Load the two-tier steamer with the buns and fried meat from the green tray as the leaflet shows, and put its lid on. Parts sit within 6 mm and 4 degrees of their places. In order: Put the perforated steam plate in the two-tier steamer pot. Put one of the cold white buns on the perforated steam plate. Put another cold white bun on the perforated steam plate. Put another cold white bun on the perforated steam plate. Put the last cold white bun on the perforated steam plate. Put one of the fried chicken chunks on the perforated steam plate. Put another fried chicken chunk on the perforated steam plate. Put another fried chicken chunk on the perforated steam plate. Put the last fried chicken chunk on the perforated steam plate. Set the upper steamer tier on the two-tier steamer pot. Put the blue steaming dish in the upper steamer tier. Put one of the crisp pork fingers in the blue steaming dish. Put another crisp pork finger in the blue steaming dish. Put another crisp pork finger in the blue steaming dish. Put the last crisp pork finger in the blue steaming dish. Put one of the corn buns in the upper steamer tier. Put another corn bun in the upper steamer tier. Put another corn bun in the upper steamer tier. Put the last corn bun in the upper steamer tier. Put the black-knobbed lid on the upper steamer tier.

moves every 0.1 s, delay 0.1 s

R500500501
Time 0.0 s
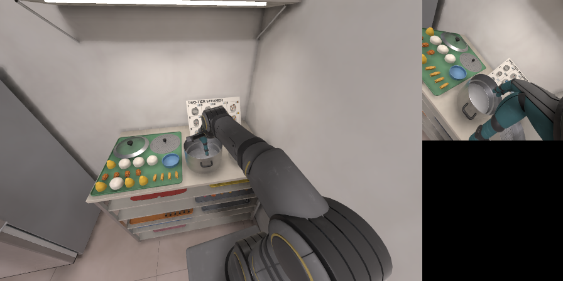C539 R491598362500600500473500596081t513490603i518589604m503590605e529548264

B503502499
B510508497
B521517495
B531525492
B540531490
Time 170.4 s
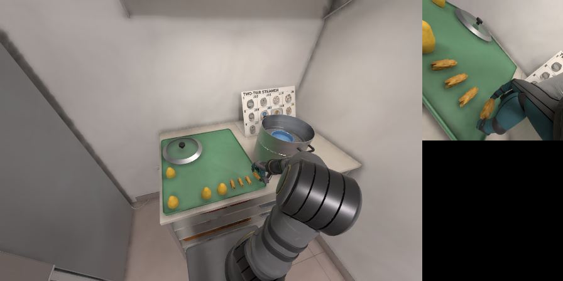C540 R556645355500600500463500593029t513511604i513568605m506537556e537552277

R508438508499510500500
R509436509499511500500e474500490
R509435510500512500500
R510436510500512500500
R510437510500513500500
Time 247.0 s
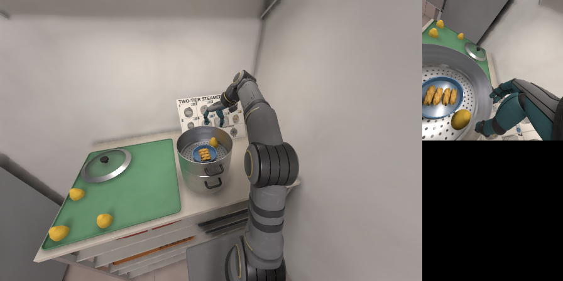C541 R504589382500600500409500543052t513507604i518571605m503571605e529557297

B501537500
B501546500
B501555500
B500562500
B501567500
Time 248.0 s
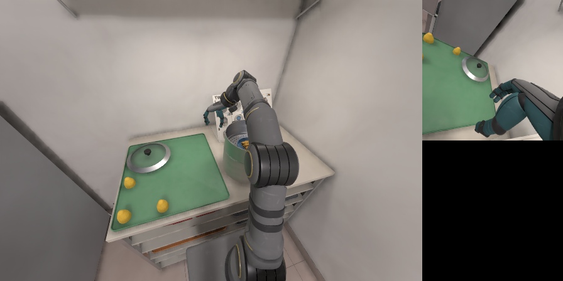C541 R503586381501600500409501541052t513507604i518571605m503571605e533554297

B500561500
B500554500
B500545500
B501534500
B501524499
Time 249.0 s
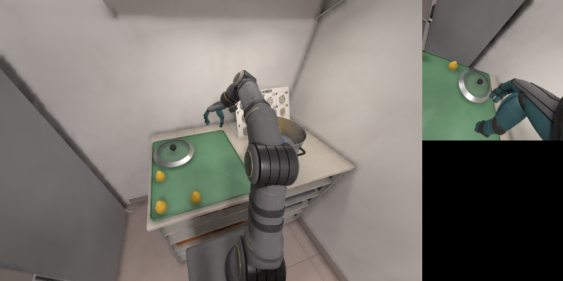C541 R505589385501600500409501542052t513507604i518571605m503571605e531557300

hold
hold
R498506493500498500500t500497500i500503500m500503500
R494512484500495500500t500495500i500505500m500506500
R489521471500492500500
R486527462500489500500
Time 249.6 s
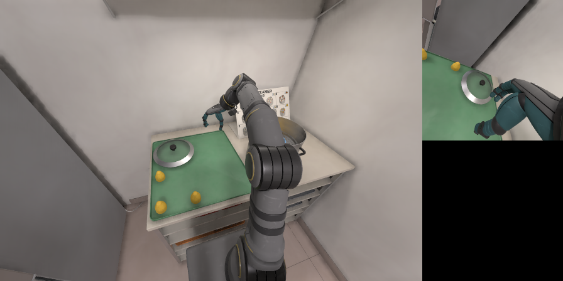C541 R503593380501600500407500537060t513503604i518575605m503576605e531555295

R483533454500487500500
R481536451499486500500
R481538449499486500500
R481538449499485500500
R481538449499485500500
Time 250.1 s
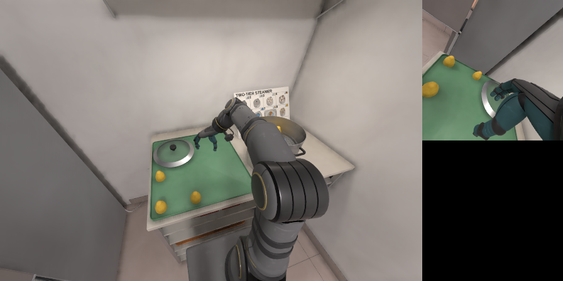C541 R496607361500600501402500519062t513502604i518576605m503577605e531552283

R481538449499485500500
R481537450499486500500
R482535452499486500500
R485532459499488500500
R488529468499490500500
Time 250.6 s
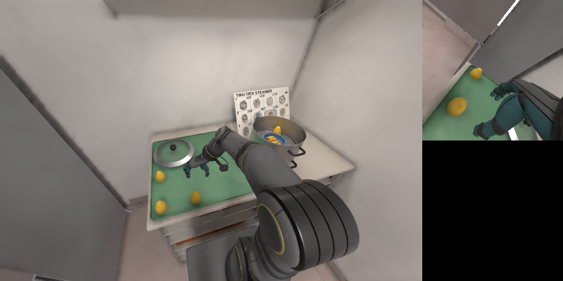C541 R487626336500600500400500495062t513502604i518576605m503577605e530551270

R493524481
R496518491500497500500
R499510497
R500504500
hold
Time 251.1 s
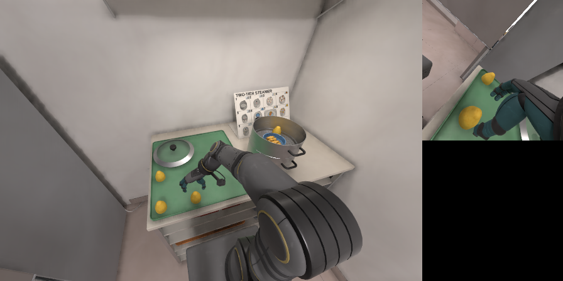C541 R485633331500600500401500490062t513502604i518576605m503577605e530551270

R501500501
hold
R501501500
R500507501
R500514501
R500523501
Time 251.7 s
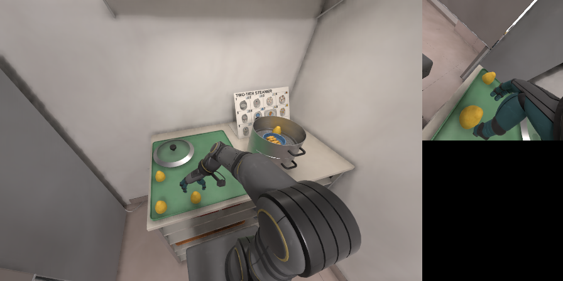C541 R485634331500600500401500490062t513502604i518576605m503577605e530551270

R500528501
R500530501499500501500
R501527501
R501521501
R501514500
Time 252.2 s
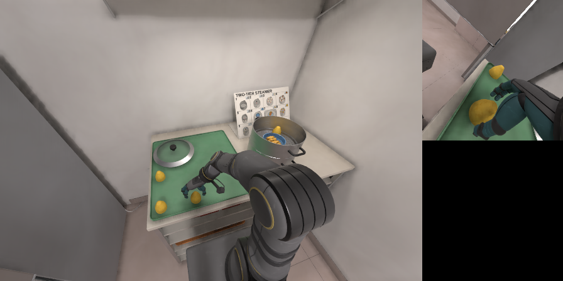C541 R485647331500600499401499490062t513502604i518576605m503577605e529551278

R500508500
hold
hold
Rt500503500i500497500m500497500
Rt500509500i500492500m500492500
Rt500512500i500488500m500488500
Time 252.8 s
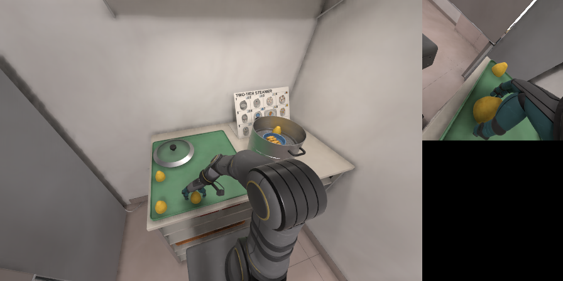C541 R485649331500600499401500490061t513503604i518576605m503577605e529551281

Rt500512500i500488500m500488500
Rt500511500i500488500m500488500
Rt500499500i500499500m500499500
Rt500503499i500498499
Rt501505499
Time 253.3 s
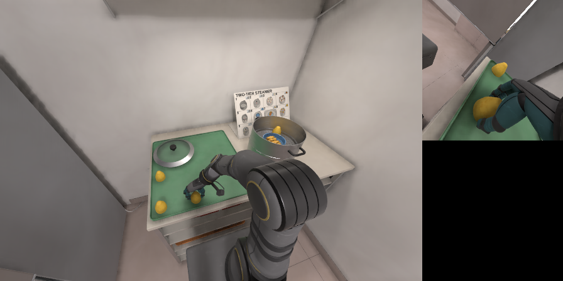C541 R484649331500600499401499490040t513511605i518565606m503564606e529551281

Rt501508499i500495499m500498499
Rt500506500
hold
hold
hold
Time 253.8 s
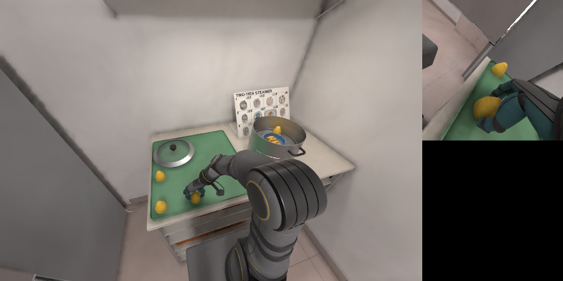C541 R485649331500600499401500490038t513513605i518564605m503564605e529551281

R502490501
R504481502
R513469506500503500500
R523465511500505500500
R535462517500508500500t501506499i499495500m500498500
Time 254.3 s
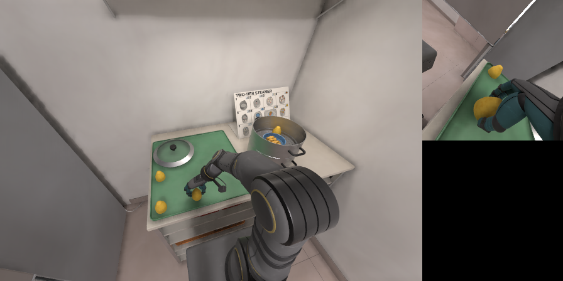C541 R488640333499600500400499493037t512514605i518564605m503563605e530551275

R542463520500509500500
R547464522500510500500
R548464523500510499500
R549465523500510499500
R548465524500511499500
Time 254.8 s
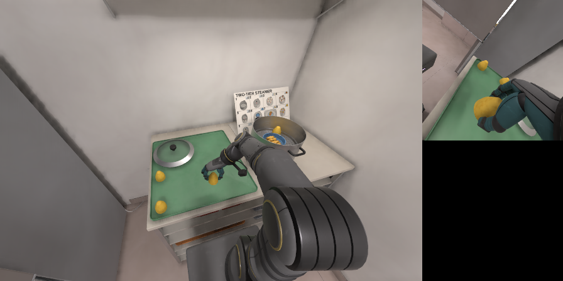C541 R508624342500600500400500507036t513515604i517563606m503562605e532551270

R548465523500511500500
R548465523499511500500
R549465523499510500500
R548465523500510499500
R548465523500510499500
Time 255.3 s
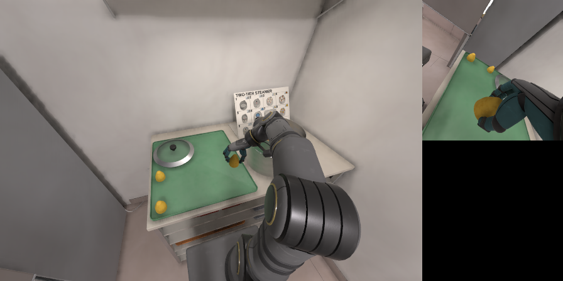C541 R528610351499600500403499522035t513515604i517563606m503562605e533551273

R548465523500511499500
R549465523500511500500
R549467524500511500500
R551472524500511500500
R553480526500511500500
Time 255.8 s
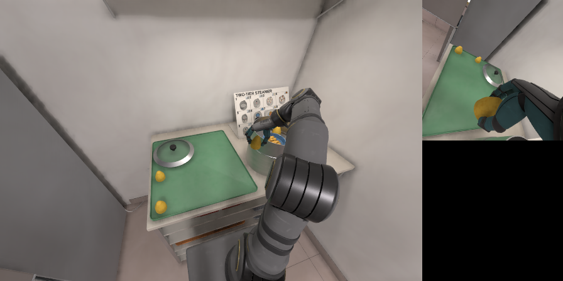C541 R550594361500600500408500538035t513515604i517563606m503562605e537552285

R554493526501512500500
R551507525501511499500
R539527519501509499500
R523542512
R510546505500503500500
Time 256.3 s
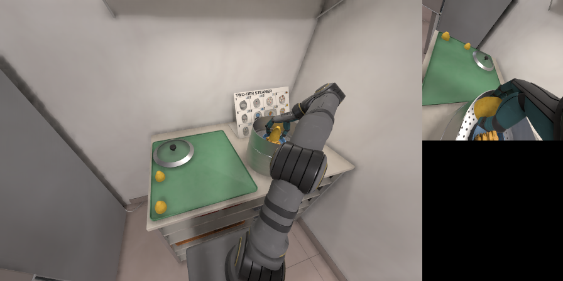C541 R571596371500600500415500552035t513515604i517563606m503562605e546559300

R503541502500501500500
R500530501
R499521501
R499511500
hold
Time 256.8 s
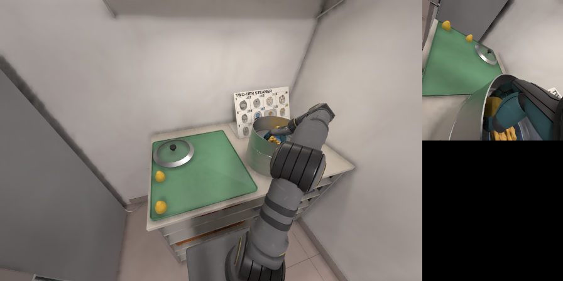C541 R573612372500600500416500554035t513515604i517563606m503562605e546560301

hold
hold
R500506500
R501512500
R501516500
R500514500t500503500i500497500
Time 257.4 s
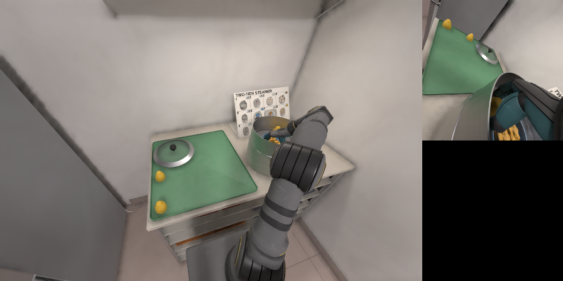C541 R573614372500600500416500554035t513515604i517563606m503562605e547560301

R500509500t500501500i500499500m500499500
Rt500499500i500501500m500501500
Rt500499500m500502500
Rt500498500i500502500m500503500
Rt500498500i500503500m500503500
Rt500495500i500507500m500506500
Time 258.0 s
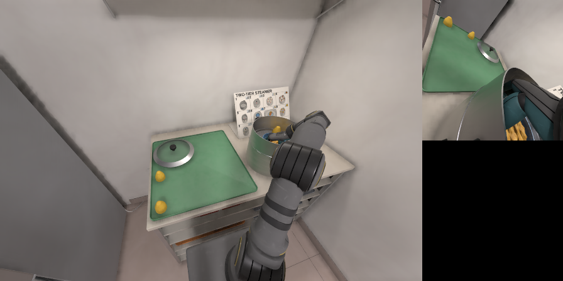C541 R573618371500600500416500554039t513513605i517565606m503564605e547560301

Rt500494500i500507500m500507500
hold
hold
Rt500499500
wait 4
R499501501
hold
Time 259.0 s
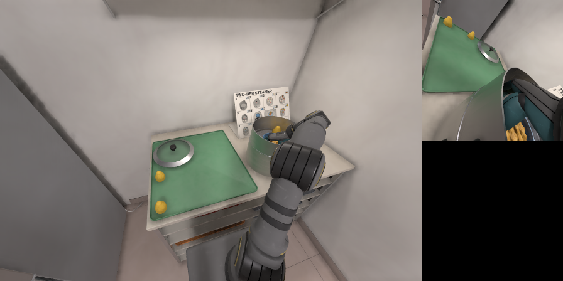C541 R573618371500600500416500554053t512507605i517572606m503572605e547560301

hold
hold
R500490501
R500478501
R501462502
R500452502t500497500i500503500m501504500
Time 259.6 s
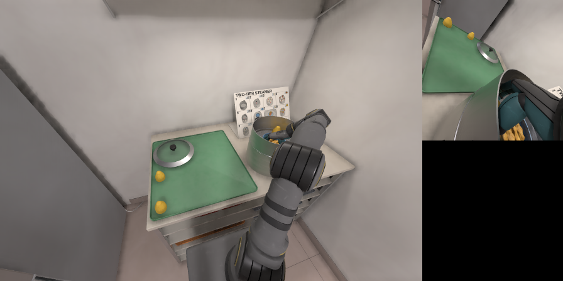C541 R573615372500600500415500553053t512507605i517572606m503572605e547560301

R492445501500501500500t500495500i500505500m501505500
R481446499500502500500
R462461497500505500500m500502500
R447481494500506500500
R437498492500507500500
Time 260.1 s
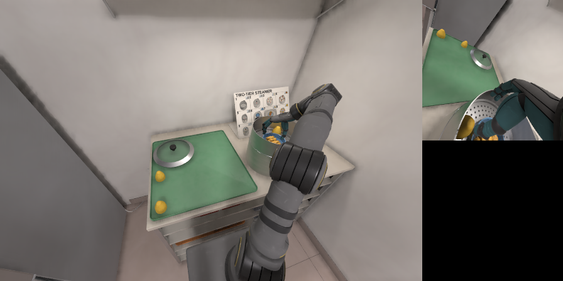C541 R567593372501600500417500556062t512502605i518577606m504576605e544558298

R435507492500507500500
R436513493500508500500
R436517494500508501500
R437519494500507501500
R437520494500507501500
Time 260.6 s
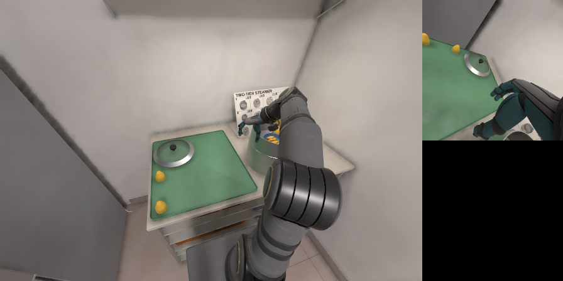C541 R536597368500600500425500566062t512502605i518577606m504576605e534551277

R438520494500507500500
R438520494500507500500
R438520494500507500500
R437521494500507500500
R437521494500507500500
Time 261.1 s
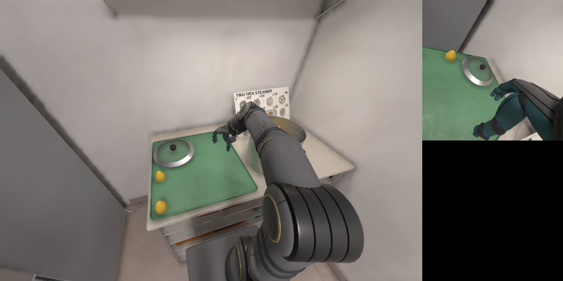C541 R510605366501600500432501573062t512502605i518577606m504576605e532551271

R437521495500507500500
R438521495500507501500
R438520494501508501500
R438520494501508501500
R437520494500508501500
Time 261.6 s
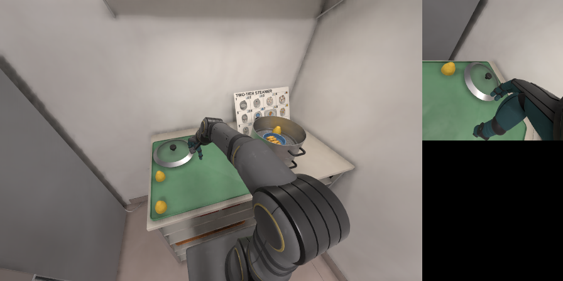C541 R482615363501600500441501581062t512502605i518577606m504576605e529551273

R437520495500507501500
R437521495500507501500
R439520494501507501500
R442520495500507501500
R450519496500507500500
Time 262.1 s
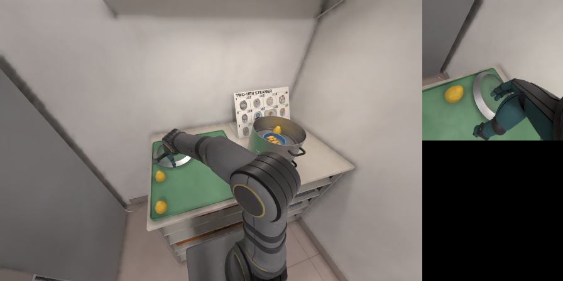C541 R454624360501600500450501587062t512502605i518577606m504576605e522553287

R460518497500505500500
R476517498501504500500
R489514499
R498509501
hold
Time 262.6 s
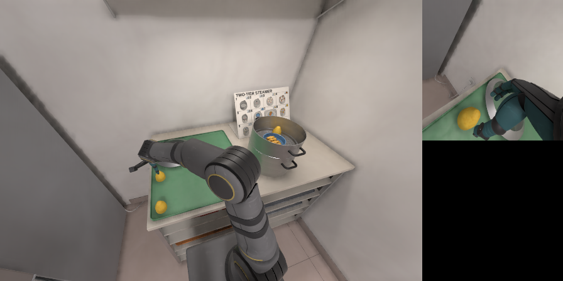C541 R437632359501600500457500590062t512502605i518577606m504576605e512558295

R501501501
hold
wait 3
R502499501
hold
hold
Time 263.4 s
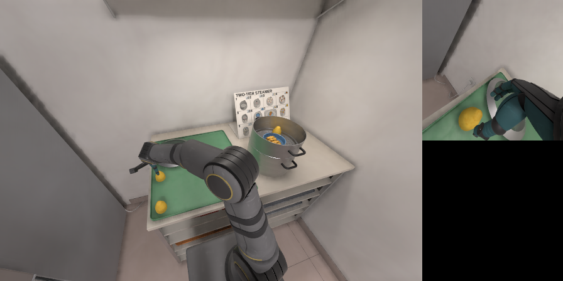C541 R437633359501600500457500590062t512502605i518577606m504576605e512558295

hold
R502507500
R502514500
R503524500499499501500
R502528500
R502530500
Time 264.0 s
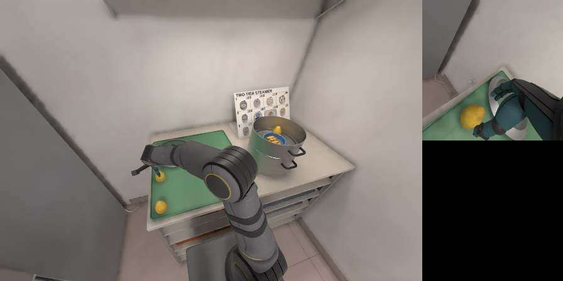C541 R438637359500600500456500590062t512502605i518577606m504576605e511559296

R501527500
R501521500
R501515500
hold
hold
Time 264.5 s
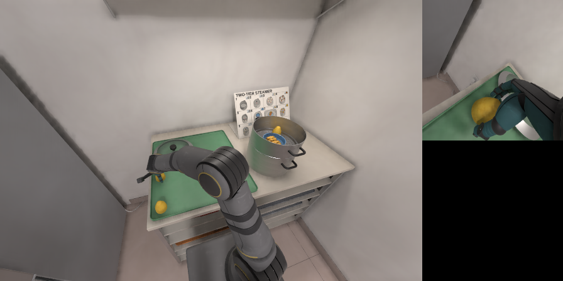C541 R438649359500600499456500590062t512502605i518577606m504576605e508561298

R500500500
Rt500503500i500499500m500497500
Rt500508500i500494500m500492500
Rt500512500i500490500m500488500
Rt500511500i500491500m500488500
Rt500510500i500490500m500488500
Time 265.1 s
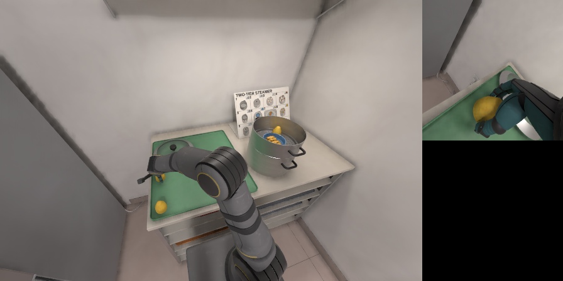C541 R438649359500600500456500590050t512508605i517572606m504569605e507562298

Ri500488499m500493500
Rt500500499i500499499m500499499
Rt500504499i500499499m500500499
Rt501506499
Rt501507500i500497500m500498500
